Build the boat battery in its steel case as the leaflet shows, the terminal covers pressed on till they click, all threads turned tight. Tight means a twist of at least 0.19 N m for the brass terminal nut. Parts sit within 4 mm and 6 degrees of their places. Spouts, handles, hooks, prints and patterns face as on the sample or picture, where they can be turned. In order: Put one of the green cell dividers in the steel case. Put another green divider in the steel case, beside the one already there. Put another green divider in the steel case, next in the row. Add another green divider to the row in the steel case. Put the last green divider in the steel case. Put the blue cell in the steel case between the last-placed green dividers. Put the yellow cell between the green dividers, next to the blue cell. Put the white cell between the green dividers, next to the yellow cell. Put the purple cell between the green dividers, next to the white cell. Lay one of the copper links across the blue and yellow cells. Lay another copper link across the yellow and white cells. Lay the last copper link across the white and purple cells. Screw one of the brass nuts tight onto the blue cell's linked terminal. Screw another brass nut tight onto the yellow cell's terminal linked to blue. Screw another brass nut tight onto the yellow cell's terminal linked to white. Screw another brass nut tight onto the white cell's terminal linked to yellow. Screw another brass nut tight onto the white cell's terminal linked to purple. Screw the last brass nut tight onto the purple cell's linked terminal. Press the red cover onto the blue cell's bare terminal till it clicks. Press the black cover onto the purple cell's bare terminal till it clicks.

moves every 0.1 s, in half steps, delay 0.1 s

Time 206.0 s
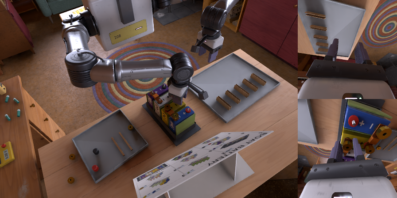C553 R513667372500600500456500410030e431611368 L546652418500600500444500583047e589604487

R500500500500456500500
hold
hold
hold
R500500500500500500470
hold
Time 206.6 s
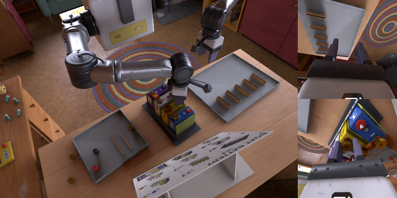C553 R513667372500600500481500402030e431612368 L546652418500600500443500583047e589603487

hold
hold
hold
hold
R500500500500516500500
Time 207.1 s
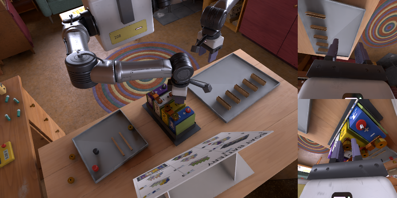C553 R513667372500600500482500402023e431612368 L546652418500600500443500583047e589603487

R500500500500544500500
R500500500500574500500
R500500500500596500500e501484504
R500500500500608500500
R500500500500612500500
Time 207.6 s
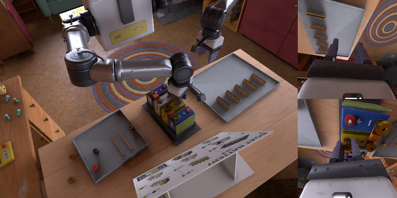C553 R513667372500600500429500429023e431611368 L546652418500600500443500582047e589604487

R500500500500612500500
R500500500500612500500
R500500500500614500500e503482505
R500500500502614500500
R500500500502614500500
